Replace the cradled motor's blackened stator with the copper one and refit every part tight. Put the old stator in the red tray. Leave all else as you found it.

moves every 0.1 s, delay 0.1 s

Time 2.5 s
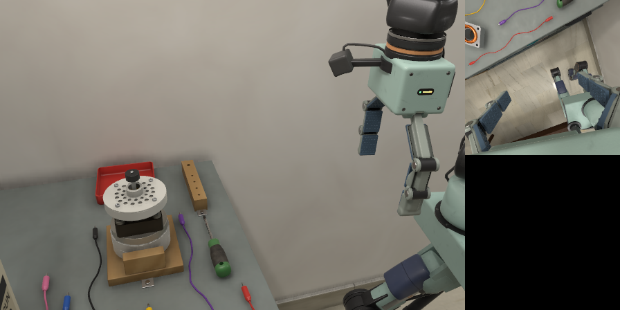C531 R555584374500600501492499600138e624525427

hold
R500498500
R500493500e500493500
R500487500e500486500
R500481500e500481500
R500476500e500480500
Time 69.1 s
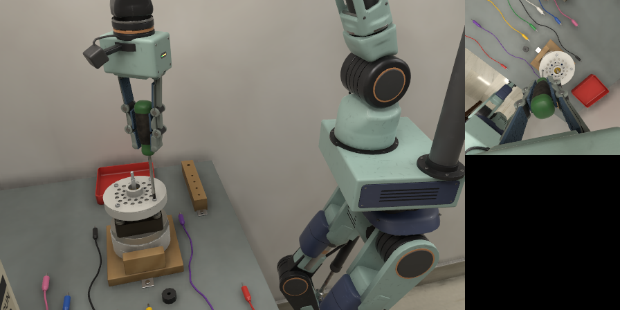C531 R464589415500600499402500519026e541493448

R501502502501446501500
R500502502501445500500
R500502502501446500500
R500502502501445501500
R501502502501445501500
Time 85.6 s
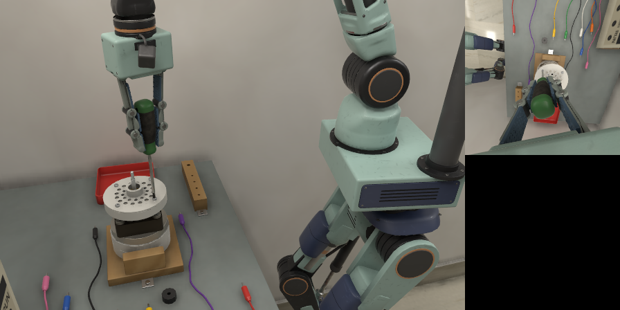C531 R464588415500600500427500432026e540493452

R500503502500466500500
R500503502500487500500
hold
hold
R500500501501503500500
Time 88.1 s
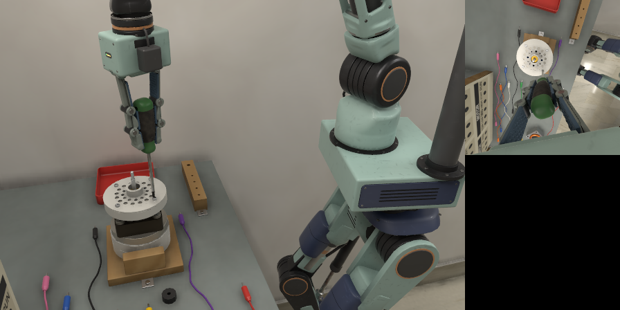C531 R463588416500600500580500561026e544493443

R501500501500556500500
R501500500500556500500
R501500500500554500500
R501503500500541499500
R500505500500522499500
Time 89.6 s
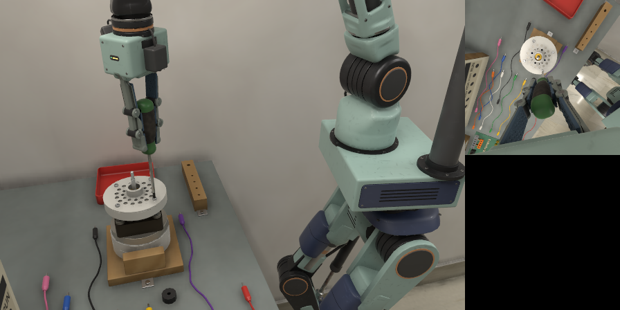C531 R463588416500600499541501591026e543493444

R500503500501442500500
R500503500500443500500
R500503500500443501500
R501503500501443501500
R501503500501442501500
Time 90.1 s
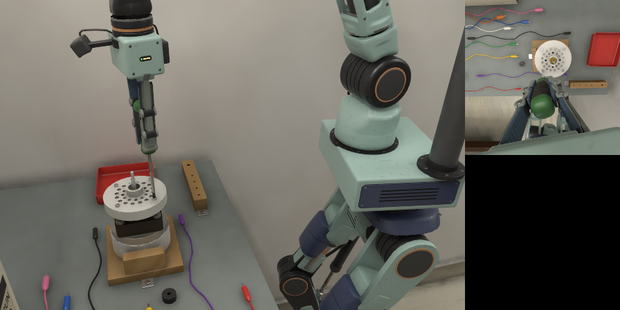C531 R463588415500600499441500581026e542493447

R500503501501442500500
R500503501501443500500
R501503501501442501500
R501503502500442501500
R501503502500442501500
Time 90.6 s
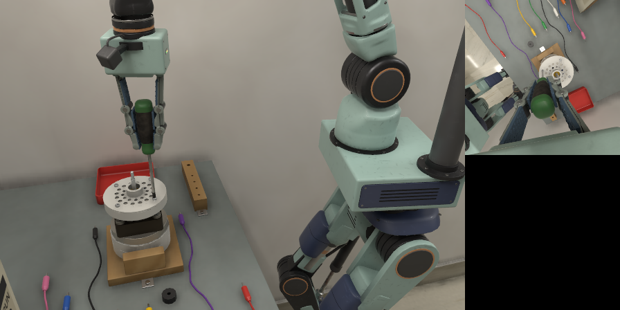C531 R464588415500600500401500489026e541493450

R500503502501442500500
R500503501501446501500
R500503502501465500500
hold
R500503501501497500500
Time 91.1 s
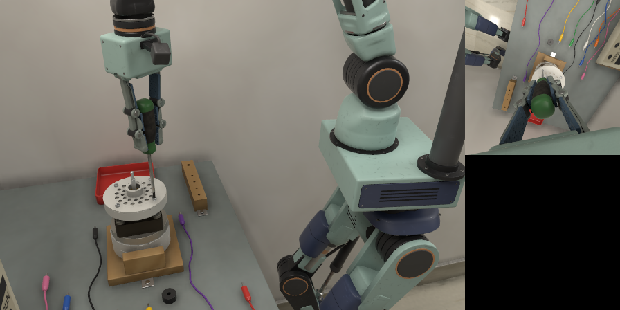C531 R464588415500600499440500420026e540493453

hold
hold
R500500501501503500500
R500498501501510500500
R499497501501526500500
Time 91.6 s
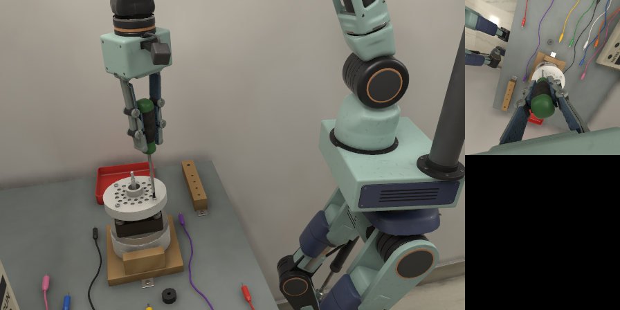C531 R464588415500600499437500422026e540493453

R499497500501541500500
R499499500501549500500
R499500499500551500500
R499500500500550499500
R499500500500551499500
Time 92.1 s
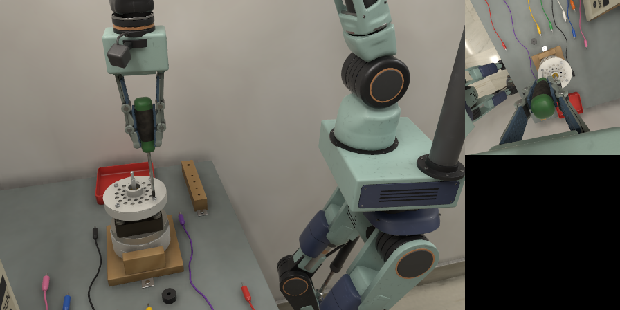C531 R464587415500600500400500490026e541493451

R499500499500551500500
R499500500500550500500
R499500501500551500500
R499500501500552499500
R500500500500551499500
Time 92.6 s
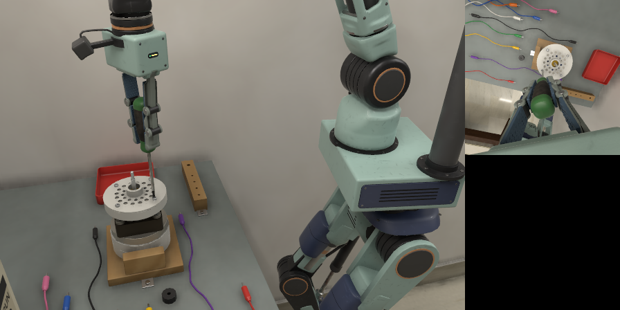C531 R463587415500600500434500575026e541493448

R500500500500551500500
R500500501501550500500
R500500501500551500500
R500500501500551499500
R500500501500549499500
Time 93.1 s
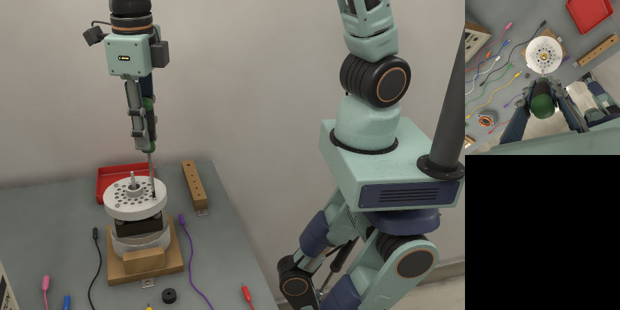C531 R463587416500600500523500597026e542493446

R500503500500538500500e502501492
R500505500500522500500
R500504500500490501500
R499503500500462501500
R499503500500449501500
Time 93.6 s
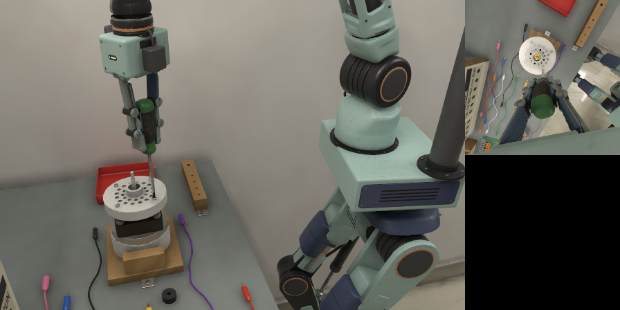C531 R463588416500600500557500582026e543493444

R499503500501447501500
R500503499501446501500
R500503500501446501500
R500503500500445500500
R500503500500444500500
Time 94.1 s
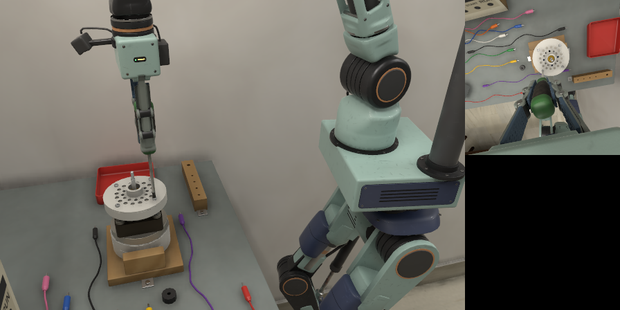C531 R463588415500600500456500590026e542493446

R501503500500445501500
R501503501500446501500
R501503501501445501500
R501503501501446501500
R501503501501445501500
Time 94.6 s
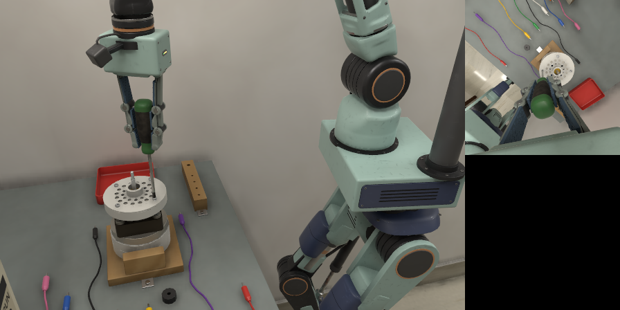C531 R464588415500600499401500512026e541493449

R500503502501445500500
R500503502501446500500
R500503502500445501500
R501503502500445501500
R500503502501446501500
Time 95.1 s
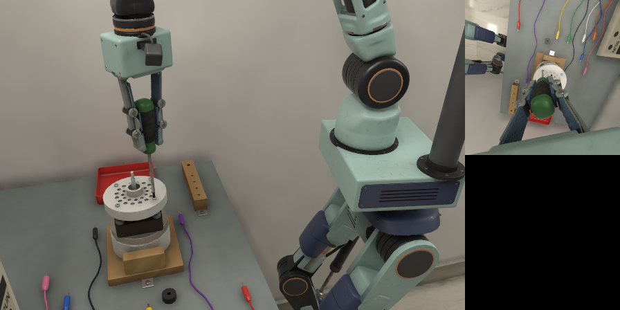C531 R464588415500600499436499423026e540493452

R500503502501445501500
R500503502501449501500
R500503502501468500500
R499503501501487500500
hold
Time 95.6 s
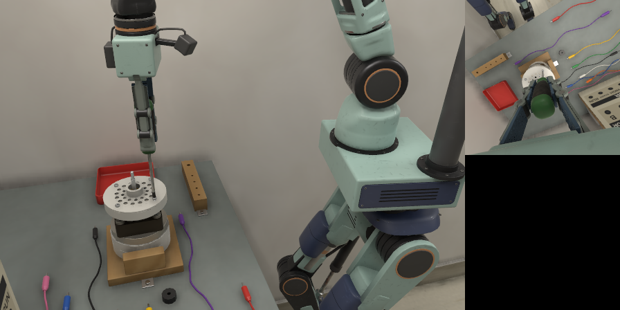C531 R464588416500600500508500400026e539494455

hold
R500497501501491500500
R500492502501484500500
R500490501500487500500
R500492500500499500500
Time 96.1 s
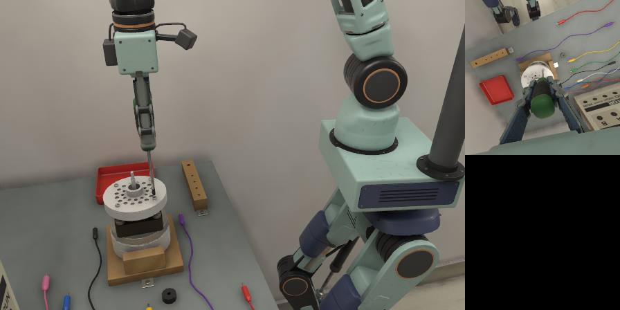C531 R464587416500600500520500402026e539494456

R497495499500522500500
R494497497500543500500
R494499497500552500500
R494500497500553500500
R493499497500554500500
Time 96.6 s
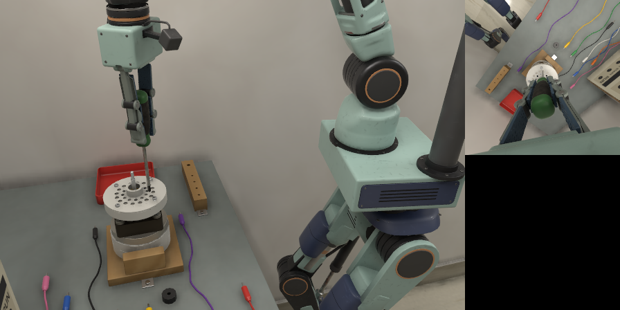C531 R462584415500600500462500407026e539494454

R493499497500554499500
R493499498500555499500
R493499498500555500500
R492499498500555500500
R492499498500553500500
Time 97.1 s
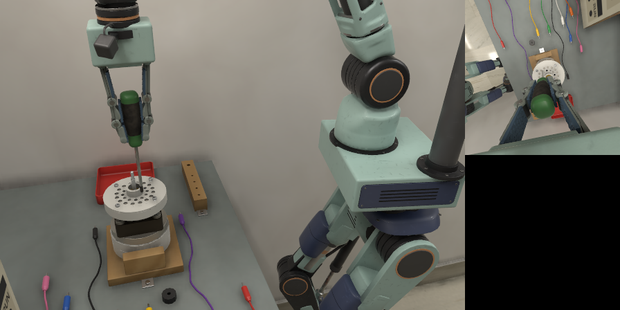C531 R458584414500600500401500483026e537495450

R493500498500554499500
R493499498500554499500
R493499499500553500500
R493499499500554500500
R493499499500554499500
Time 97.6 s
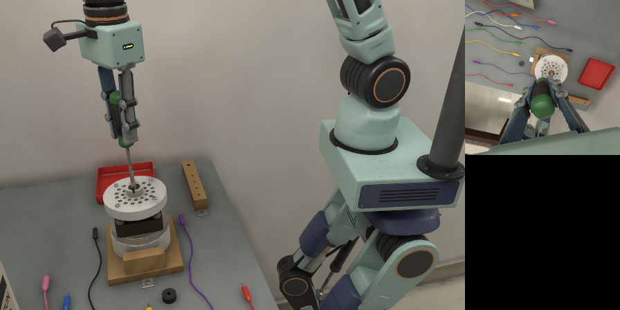C531 R454583413500600500433500575026e535497446

R493499499500554499500
R493499499500554500500
R494499499500554500500
R494499499500554500500e498504487
R494500499500553499500
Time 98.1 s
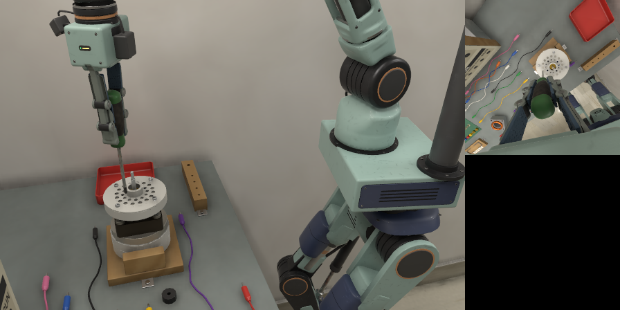C531 R450583412500600500529500596026e533499441

R494499498500553499500
R494499499500555500500
R494499499500555500500
R495499499500550500500
R497500499500531500500
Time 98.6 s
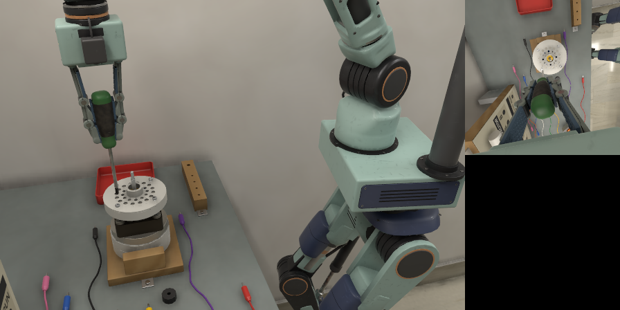C531 R448582412500600500593500536026e532501435

R499500499500511500500
hold
hold
R500509501500495500500
R500517501500491500500
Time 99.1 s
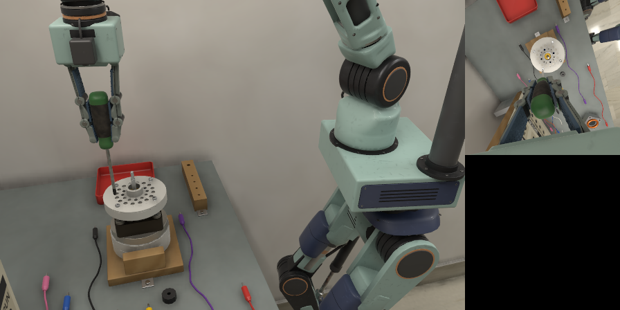C531 R447583411500600500599500510026e532502433

R499518500500493500500
R499512500500494500500
R500506500500478500500
R499503500500458501500
R499503500500448501500
